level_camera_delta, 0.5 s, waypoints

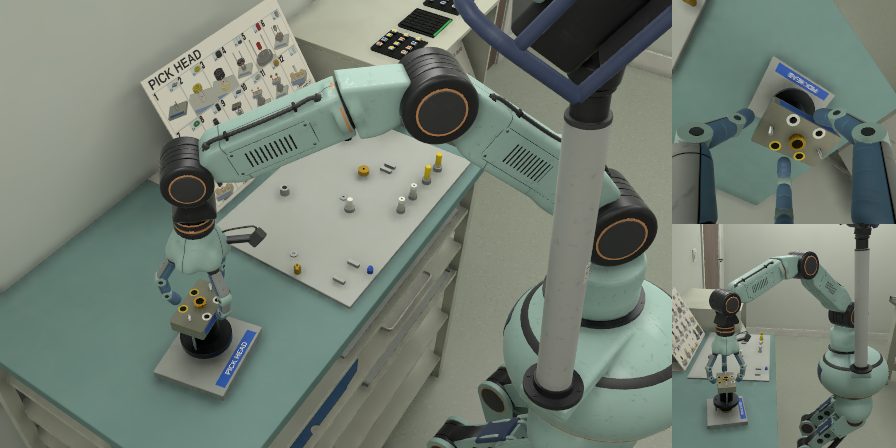R -201 896 747, -2 100 -2, -35 -2 -94, 76, tips 0 -46 147, 40 23 147, -40 23 147. Base. Camera 1041, 1 70 71, 100 -1 0

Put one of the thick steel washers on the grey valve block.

R500477500500500500501t500500500i500500500m500500500 B500500500
